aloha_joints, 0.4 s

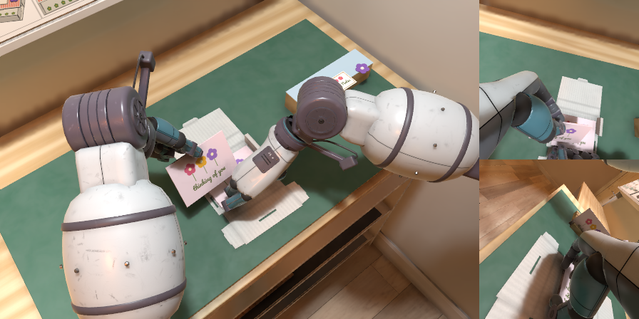R joints 38 32 -38 102 61 -66 -56, 619 -60 819, 26 1 -97, 3 100 2, 35, tips 22 20 140, 23 96 142, 9 54 93. L joints 46 13 -24 96 36 -100 74, 702 12 944, -28 -65 -71, -73 -34 59, 0, tips 20 -50 153, 25 -67 155, 9 -56 79. Torso joints 537. Base. Camera 301 190 1579, 44 -31 -84, -61 -79 -2
[0.804, 0.227, -0.412, 1.683, 0.635, -1.738, 1.284, 0.00, 0.020, -0.050, 0.153, 0.025, -0.067, 0.155, 0.009, -0.056, 0.079, 0.665, 0.551, -0.667, 1.785, 1.065, -1.150, -0.983, 0.30, 0.022, 0.020, 0.140, 0.023, 0.096, 0.142, 0.009, 0.054, 0.093, 0.537, 0.000, 0.000, 0.000]

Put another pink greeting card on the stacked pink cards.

[0.997, 0.183, -0.571, 1.234, 0.986, -1.719, 1.153, 0.00, 0.025, -0.062, 0.149, 0.027, -0.054, 0.150, 0.009, -0.056, 0.079, 0.660, 0.550, -0.666, 1.775, 1.070, -1.141, -0.993, 0.30, 0.023, 0.018, 0.140, 0.023, 0.097, 0.142, 0.009, 0.054, 0.093, 0.536, 0.000, 0.000, 0.000]
